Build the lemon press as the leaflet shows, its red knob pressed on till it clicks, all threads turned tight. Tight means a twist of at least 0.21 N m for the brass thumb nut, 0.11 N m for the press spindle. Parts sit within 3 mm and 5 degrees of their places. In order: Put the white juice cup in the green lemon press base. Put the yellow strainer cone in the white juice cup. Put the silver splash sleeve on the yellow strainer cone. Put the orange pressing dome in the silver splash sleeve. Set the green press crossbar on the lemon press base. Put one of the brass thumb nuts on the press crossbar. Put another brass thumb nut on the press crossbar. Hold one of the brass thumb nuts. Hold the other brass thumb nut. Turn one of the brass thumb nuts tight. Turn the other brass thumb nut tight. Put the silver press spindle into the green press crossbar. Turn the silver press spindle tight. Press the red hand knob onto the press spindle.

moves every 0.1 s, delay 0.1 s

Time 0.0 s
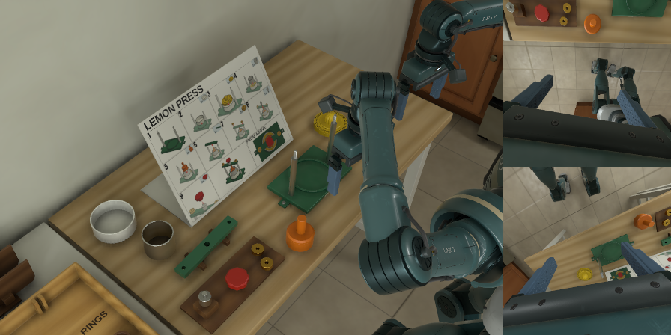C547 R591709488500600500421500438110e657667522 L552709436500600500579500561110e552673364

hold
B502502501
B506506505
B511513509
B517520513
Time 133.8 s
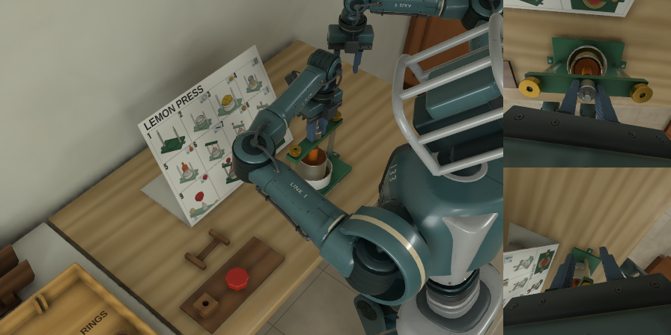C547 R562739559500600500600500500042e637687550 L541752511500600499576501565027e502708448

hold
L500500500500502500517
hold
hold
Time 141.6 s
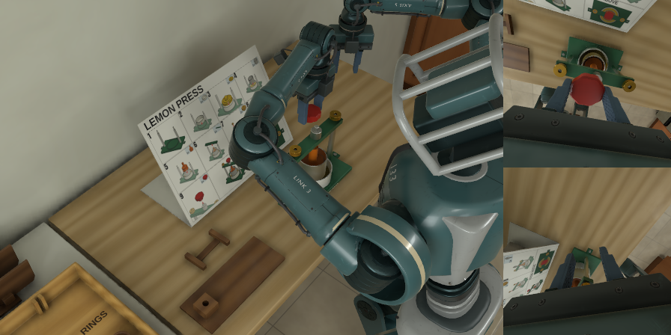C547 R562739559500600500600500500042e637686550 L536732507500600499564501577052e501693443

L504506509
hold
hold
hold
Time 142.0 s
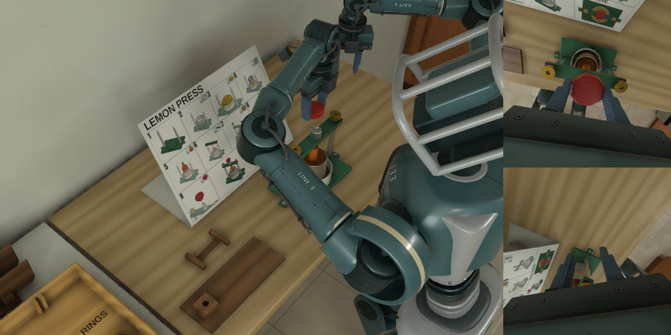C547 R562739559500600500600500500042e637686550 L539734513500600500565500576052e505693447

L505505497
L509510494
L508512495
L504512497
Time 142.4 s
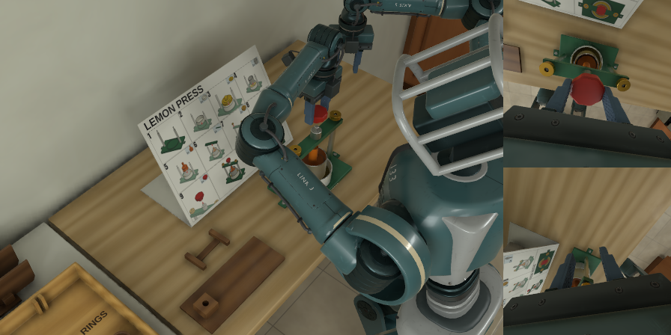C547 R562739559500600500600500500042e637686550 L541737511500600500565500576052e504694446

L501511499
L500509500
L500507500
L500506500
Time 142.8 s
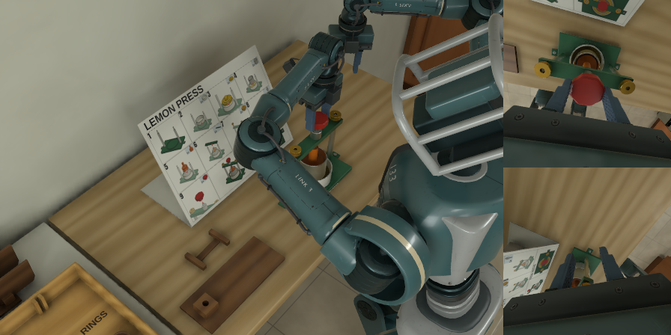C547 R562739559500600500600500500042e637686550 L541741511500600500565500576052e503696446

L500504500
hold
hold
hold
L500504500
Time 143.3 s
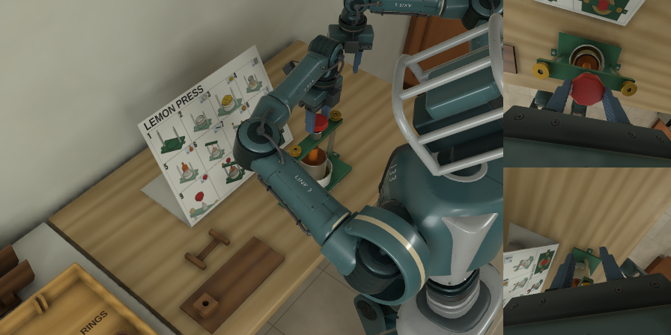C547 R562739559500600500600500500042e637686550 L541742511500600500565500576052e503697447

L500508500
L500510500
L500513500
L500516500
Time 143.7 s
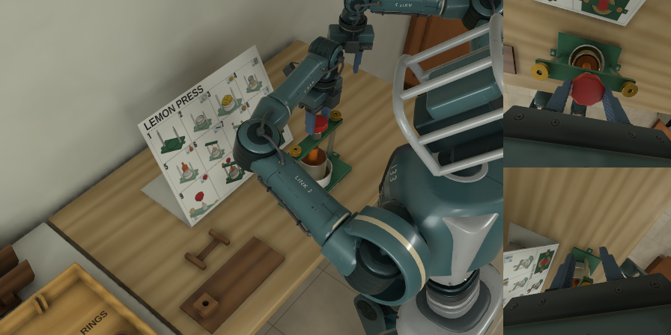C547 R562738559500600500600500500042e637686550 L541743511500600500565500576052e503698447

L500518500
L500518499
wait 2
L500512499
L500506499
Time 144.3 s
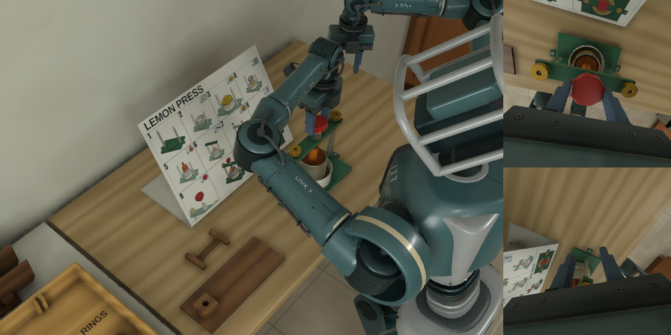C547 R563738559500600500600500500042e637686550 L541744511499600501565500576052e503698447

L500501499
L500498499
L500497499
hold
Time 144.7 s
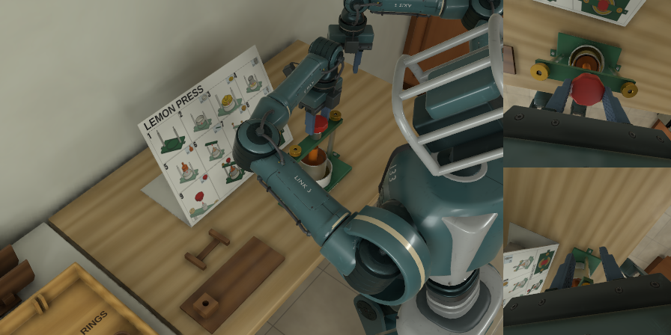C547 R562739559500600500600500500042e637686550 L541744511500600500565500576052e503698446

hold
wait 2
L500497499499500500516
hold
hold
